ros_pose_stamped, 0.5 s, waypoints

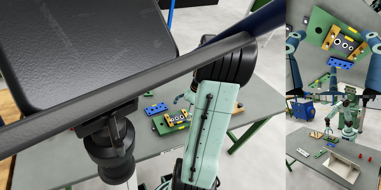R 291 -205 102, 0 5 -100, 1 100 5, 129, tips 0 -72 147, 63 36 147, -63 37 147. Base. Camera -119 211 759, 64 -25 -73, -33 -94 3
pose: {position: {x: 0.2905, y: -0.2048, z: 0.1020}, orientation: {x: -0.006, y: -1.000, z: -0.027, w: 0.000}}
gripper: {position: 0.1289}
thumb: {thumb_x: 0.0000, thumb_y: -0.0718, thumb_z: 0.1473}
index: {index_x: 0.0628, index_y: 0.0362, index_z: 0.1473}
middle: {middle_x: -0.0632, middle_y: 0.0366, middle_z: 0.1474}
base: {forward: 0.0000, left: 0.0000, turn_left: 0.000}

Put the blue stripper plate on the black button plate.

pose: {position: {x: 0.3151, y: -0.1825, z: 0.1171}, orientation: {x: -0.135, y: -0.991, z: -0.021, w: 0.001}}
gripper: {position: 0.1037}
thumb: {thumb_x: 0.0000, thumb_y: -0.0594, thumb_z: 0.1465}
index: {index_x: 0.0505, index_y: 0.0295, index_z: 0.1466}
middle: {middle_x: -0.0514, middle_y: 0.0297, middle_z: 0.1467}
base: {forward: -0.0001, left: 0.0001, turn_left: 0.000}
